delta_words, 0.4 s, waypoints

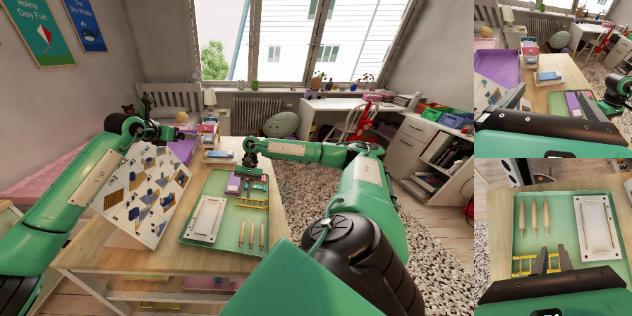R 31 495 471, -16 84 -51, -99 -14 8, 22. L -217 261 560, 35 47 81, 92 0 -39, 110. Base. Head -45 34. Camera 581, 0 55 83, 100 0 0

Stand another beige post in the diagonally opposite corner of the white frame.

R right 39 down 20 near 57 tipnear 14 cw 4 tipright 7 L right 0 B500500500 E500500
